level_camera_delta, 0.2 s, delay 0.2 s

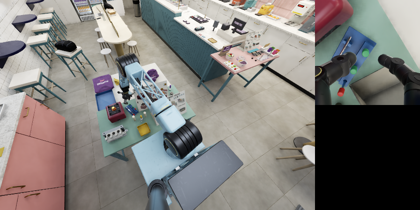R -362 1055 741, -10 99 3, 25 0 97, 39, tips 0 -32 176, 30 125 157, 0 30 178, -30 125 157. Base. Camera 1165, 0 84 54, 100 0 0

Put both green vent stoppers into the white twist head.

R508544495500500500484t500510497i500498502m500486496r500497503 B500500500
